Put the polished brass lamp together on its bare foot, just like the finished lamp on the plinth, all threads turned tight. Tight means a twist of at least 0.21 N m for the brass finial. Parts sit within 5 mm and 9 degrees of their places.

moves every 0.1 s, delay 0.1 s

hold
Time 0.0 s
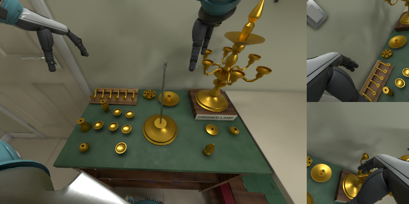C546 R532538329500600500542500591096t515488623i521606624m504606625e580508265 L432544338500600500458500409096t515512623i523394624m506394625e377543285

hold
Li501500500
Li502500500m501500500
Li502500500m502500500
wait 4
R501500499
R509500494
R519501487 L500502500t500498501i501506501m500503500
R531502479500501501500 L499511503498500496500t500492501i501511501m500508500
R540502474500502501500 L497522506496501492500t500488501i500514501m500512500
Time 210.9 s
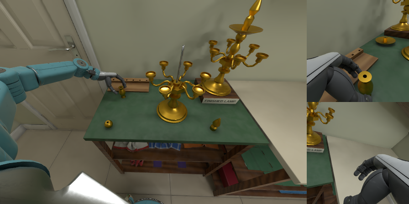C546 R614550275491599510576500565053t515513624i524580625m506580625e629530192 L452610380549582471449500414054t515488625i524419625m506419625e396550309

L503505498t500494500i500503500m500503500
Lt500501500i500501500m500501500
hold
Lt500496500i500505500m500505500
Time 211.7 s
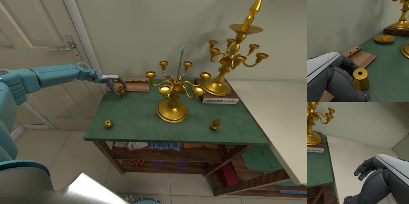C546 R614550275491599510576500565053t515513624i524580625m506580625e629530192 L454613379549582471449500414037t515479625i524427626m506427625e396551309

Lt500495500i500506500m500505500
Lt500499500i500501500m500501500
Lt500489497i499505498m500504498
Lt501479494i499509497m500509496
Lt502472491i498513496m499512495
Lt502474492
Lt502474492i498513497m499512496
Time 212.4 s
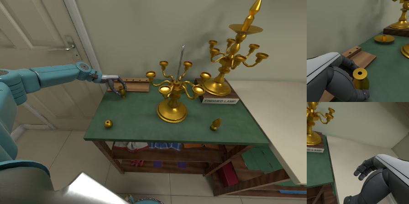C546 R614550275491599510576500565053t515513624i524580625m506580625e629530192 L454613378549582471449500414030t515476624i524431625m506431625e396551309

hold
hold
hold
L499489500
L500478500
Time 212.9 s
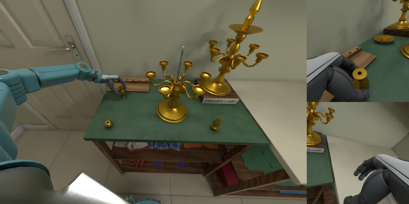C546 R614550275491599510576500565053t515513624i524580625m506580625e629530192 L454613378549582471449500414029t515476624i524432625m506431625e396551309

L506471499
L513469496
L522463493
L528456491
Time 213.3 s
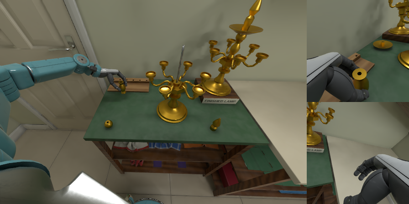C546 R614550274491599510576500565053t515513624i524580625m506580625e629530192 L457602377549582471449500414029t514476624i524432625m506431625e394547307

L532452489e499483500
L533451489e501483501
L533451489e504484504
L532452489e506486505
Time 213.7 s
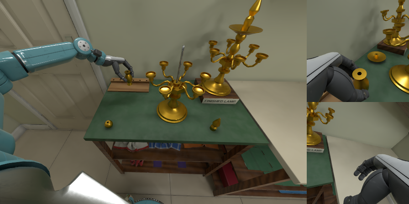C546 R614550275491599510576500565053t515513624i524580625m506580625e629530192 L470583373549582471449500414029t514476624i524432625m506431625e393541307

L533451488e508485506
L533451488e511483508
L533452488e514482510
L533452489e516482510
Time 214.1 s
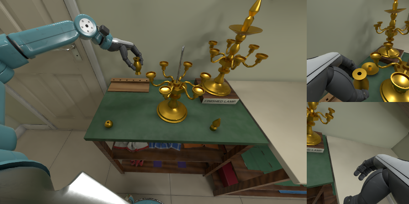C546 R614551275491599510576500565053t515513624i524580625m506580625e629530192 L484563369549582471449500414029t514476624i524432625m506431625e397535310

L534452488e519481512
L535452487500500499500e521479510
L535454486e523476509
L536456486e525475508
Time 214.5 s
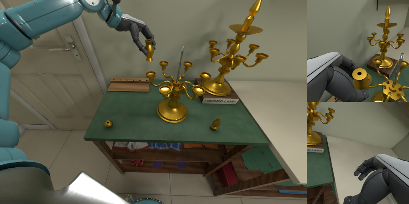C546 R614550275491599510576500565053t515513624i524580625m506580625e629530192 L498544363549582471449500414029t514476624i524432625m506431625e405527314

L537457486e528474507
L537459485e531475507
L531467487t505474492e525479503
L522477490
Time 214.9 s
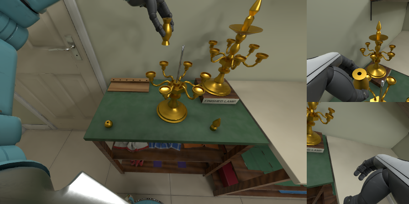C546 R614550275491599510576500565053t515513624i524580625m506580625e629530192 L513527357549582471449500414029t514476624i524432625m506431625e416516317

L511488495
hold
hold
hold
L500499500
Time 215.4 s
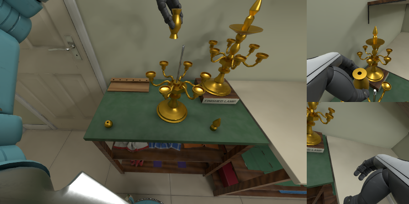C546 R614550275491599510576500565053t515513624i524580625m506580625e629530192 L518522355549582471449500414029t516476624i524432625m506431625e421512317

L505499497
L514500491501500500500
L520502487502500501500
L520504488
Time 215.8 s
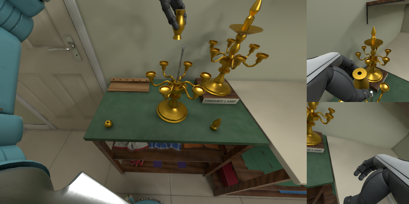C546 R614550275491599510576500565053t515513624i524580625m506580625e629530192 L521523353549582472449501414029t516476624i524432625m506431625e422511318

L514506492t502474492
L506508496
L501509499
L499509500
